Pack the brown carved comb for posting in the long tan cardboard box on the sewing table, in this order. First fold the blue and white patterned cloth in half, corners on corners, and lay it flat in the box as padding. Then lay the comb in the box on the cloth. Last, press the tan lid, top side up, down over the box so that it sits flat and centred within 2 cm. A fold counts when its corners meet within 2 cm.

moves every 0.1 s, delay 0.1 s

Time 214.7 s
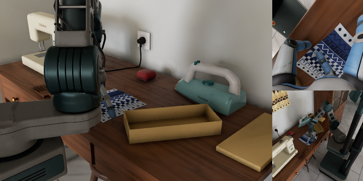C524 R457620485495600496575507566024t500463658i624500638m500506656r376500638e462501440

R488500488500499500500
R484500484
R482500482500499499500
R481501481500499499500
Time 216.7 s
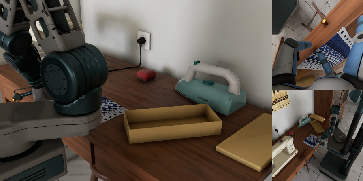C524 R439621468532590530566456561031t500463658i624500638m500514659r376500638e439500423

hold
Rt500510502m500491495
Rt500515498
Rt500516497m500494497
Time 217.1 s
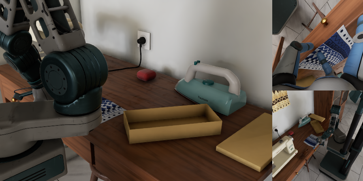C524 R439621468532590530566456561017t500473660i624500638m500509656r376500638e439500423

Rt500517495
Rt500517494
hold
hold
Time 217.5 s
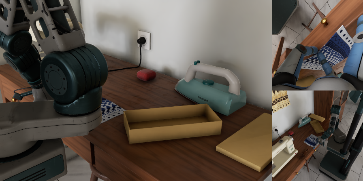C524 R439621467532590530566456561003t500488658i624500638m500511657r376500638e439500423

R500502500
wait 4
R503497503497500503500
R507491507494500506500
R512486511491500509500
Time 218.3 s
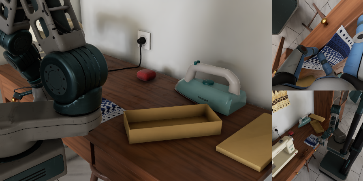C524 R439620468531591529566458562001t500491657i624500638m500511657r376500638e441499423

R515483514489500511500
R517484516488500513500
R517487517488500514500
R518490518488501514500
